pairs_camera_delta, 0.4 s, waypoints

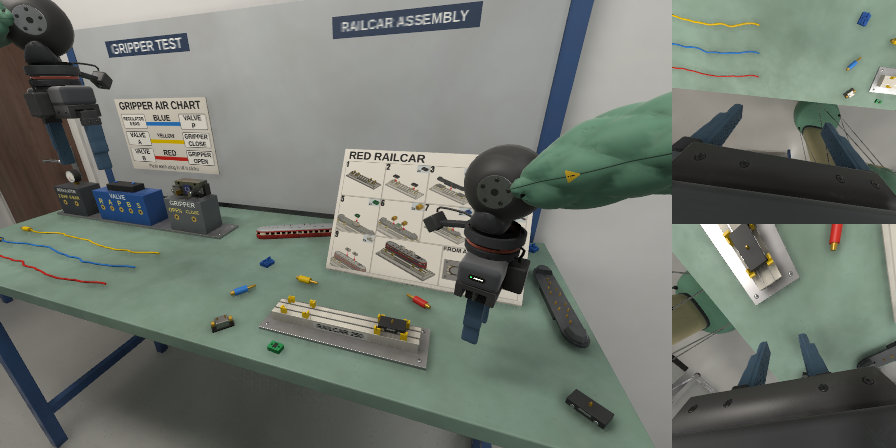R 201 143 448, 2 91 41, 60 -34 72, 41. L -456 -116 564, 3 92 40, 89 15 -42, 110. Base. Camera 405, -3 -92 -40

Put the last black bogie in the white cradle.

R: position x=+106 y=+29 z=-52 rotation rx=+0.0 ry=+15.6 rz=+6.6 | L: position x=-1 y=+0 z=+0 rotation rx=+0.1 ry=+0.0 rz=+0.1 | base forward=+0 left=+0 turn_left=+0.0
